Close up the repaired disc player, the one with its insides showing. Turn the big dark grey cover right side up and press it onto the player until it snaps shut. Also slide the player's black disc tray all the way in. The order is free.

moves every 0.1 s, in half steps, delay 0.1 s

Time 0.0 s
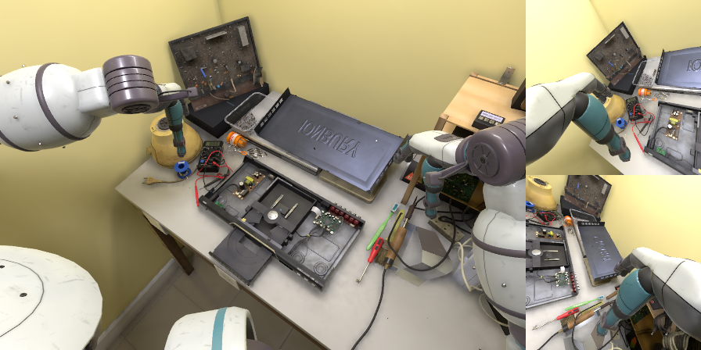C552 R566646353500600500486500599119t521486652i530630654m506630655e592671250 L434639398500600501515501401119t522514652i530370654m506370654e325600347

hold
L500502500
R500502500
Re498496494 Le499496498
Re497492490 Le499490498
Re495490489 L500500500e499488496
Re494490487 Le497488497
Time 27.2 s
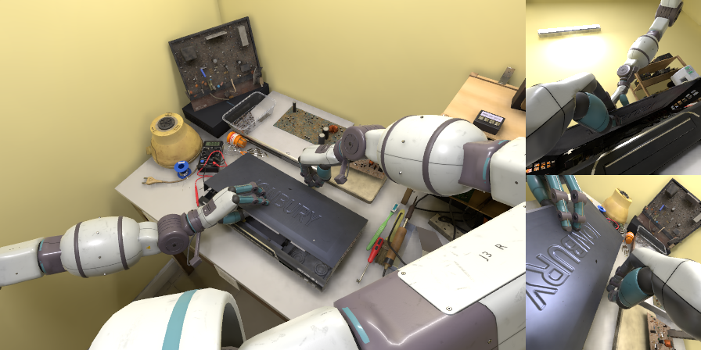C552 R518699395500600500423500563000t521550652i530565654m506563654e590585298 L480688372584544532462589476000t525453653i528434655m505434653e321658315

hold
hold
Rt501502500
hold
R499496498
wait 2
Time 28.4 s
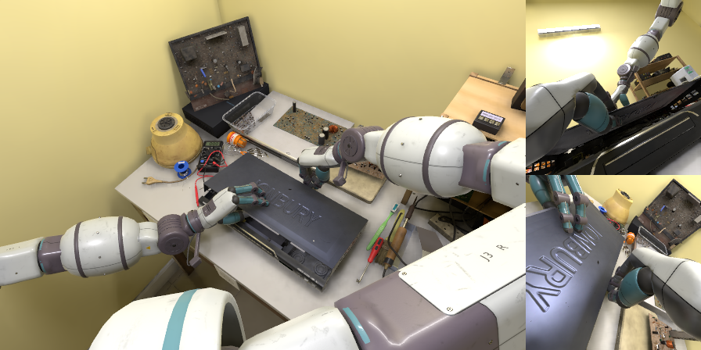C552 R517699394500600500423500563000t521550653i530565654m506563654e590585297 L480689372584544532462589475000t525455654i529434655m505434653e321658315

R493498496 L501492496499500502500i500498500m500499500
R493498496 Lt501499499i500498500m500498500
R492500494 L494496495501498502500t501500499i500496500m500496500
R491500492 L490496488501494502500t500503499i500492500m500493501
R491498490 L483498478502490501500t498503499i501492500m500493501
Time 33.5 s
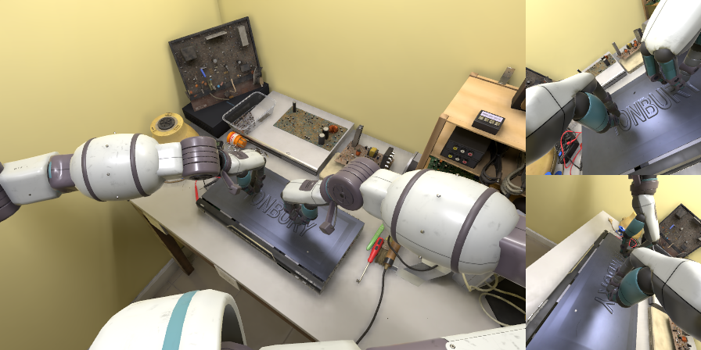C552 R506689359500600500422500563000t521550653i530565654m506563654e599597264 L474688385500600500437500422000t521450653i530436655m506437654e343624344

R503524497 L501520496
R502518499 L499518498
R502516499 L500516500
R500520500t501507497i499495498m500498499 L500516500
R500524500t503518493i499487495m501495497 L500516500t501493498i499505498m500502499
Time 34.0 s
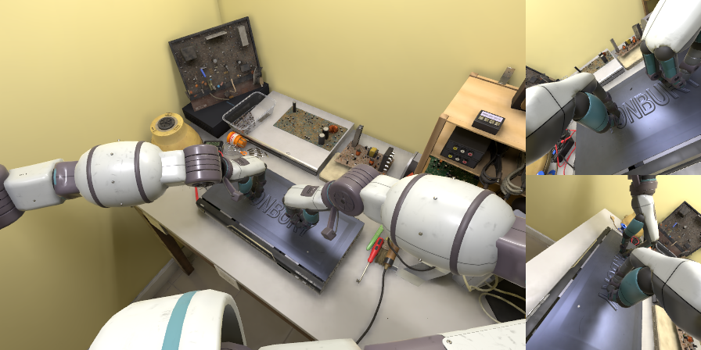C552 R506693358500600500422500562000t521550653i530565654m506563654e599596266 L474693385500600500437500422000t521450653i530436655m506437654e344627343

R502524499t504527489i499481492m501492496 L501518502t503483494i499512495m500505498
Rt505528488 Lt504473488i499519491m501508495
Lm501507496
Ri494492495
Ri494493496
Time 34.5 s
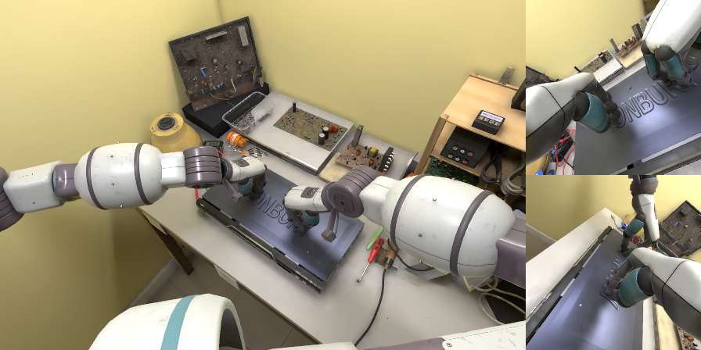C552 R507694358501600500422501562000t519553651i535555652m506562653e599596266 L474693384500600500437500422000t520448652i531438654m506439653e344628343

Ri495491495
Ri497488494
Ri498487493
R500514508t507524489 L502508506
R505504511t509525490i503486494 L500498506i498516492e499490502
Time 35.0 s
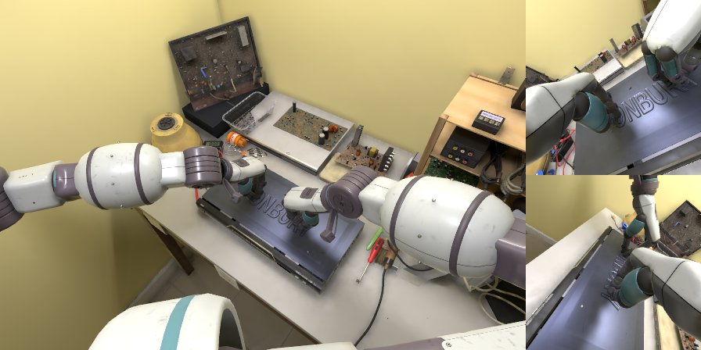C552 R506694357501600500422501562000t516553651i526560653m506563653e599596266 L474693384500600500437500422000t520448652i531438654m506439653e344628343

R507484509t508514494i503494497m500500498 L497476505t503487494i498506496m500498499e493478506
R509462502t506492501i502514502m500512501e504508470 L495454504t501508500i498488501m499483503e490470507
R516440491t504476503i500522502m500518502 L482436501t501522503i495470504m499478503e481464506
R525430486t504473503i501524502m500523502 L470428503t502523503i498477502m500483502e470458503
R535426486t501481501i500518501m500515500 L459426508t500519502i499484500m500487500e460454499
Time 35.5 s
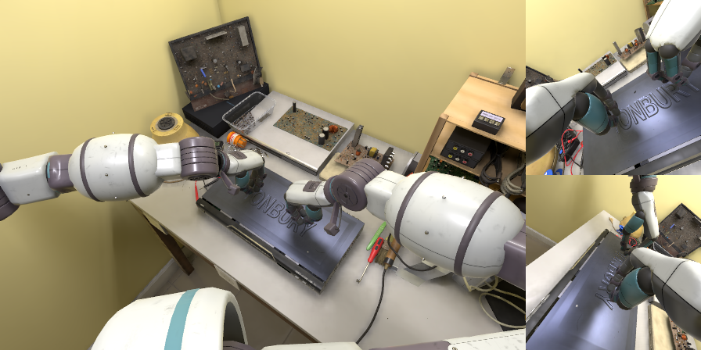C552 R508687358500600500422500562005t520546652i530570654m506573654e599598260 L472685385500600500437500422007t521453652i531427655m506425655e341622344

R544426485 L453428511i499495499m500493499e455452496
R544428485t500498500 L452430514t500505500e455452494
R541432484 L455432511e459456493
R532446487 L465446508
R521464492 L478466504
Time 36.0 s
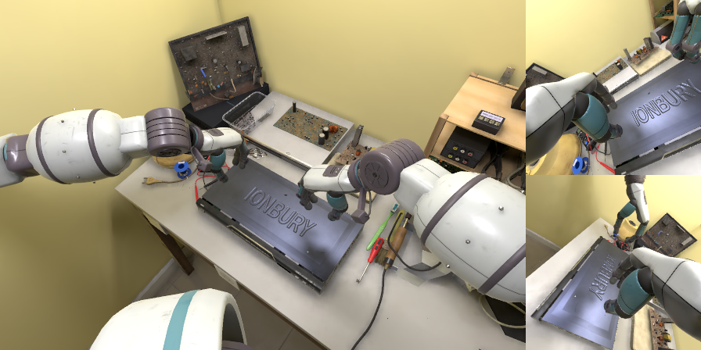C552 R518668354500600501422499562041t521527653i530588655m506588654e599607243 L460666388500600500437500422040t521472653i530412655m506412655e330610343

R510486499 L488486503
hold
R501500502
hold
hold
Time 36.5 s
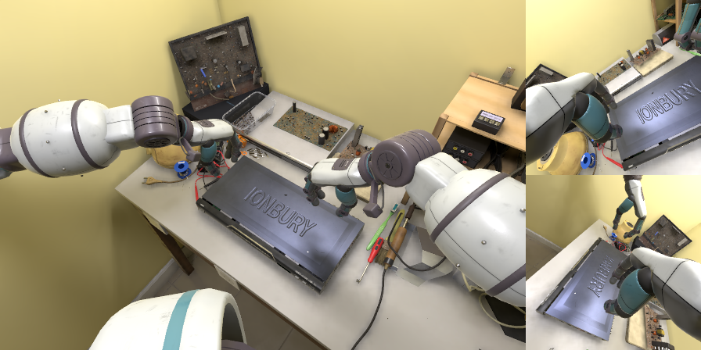C552 R521663353500600500422500562040t521528653i530588655m506588654e598608240 L457662388500600500437500422040t521472653i530412655m506412655e327608343

hold
R500502500
hold
hold
hold
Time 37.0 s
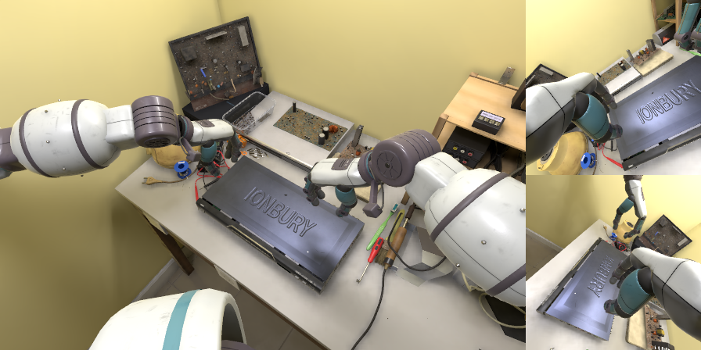C552 R521663353500600500422500562040t521528653i530588655m506588654e598608240 L457662388500600500437500422040t521472653i530412655m506412655e327607343

hold
hold
hold
hold
hold
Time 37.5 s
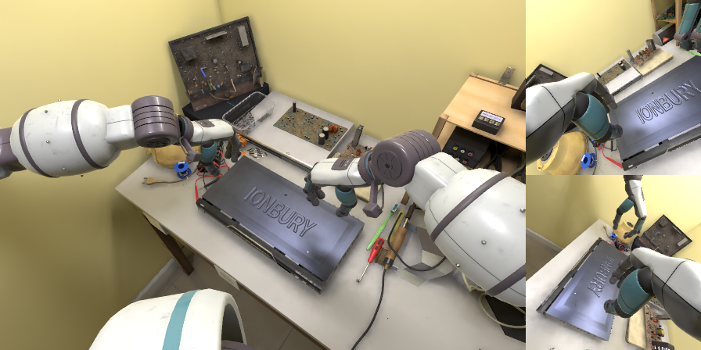C552 R521663353500600500422500562040t521528653i530588655m506588654e598608240 L457662388500600500437500422040t521472653i530412655m506412655e328608343

done
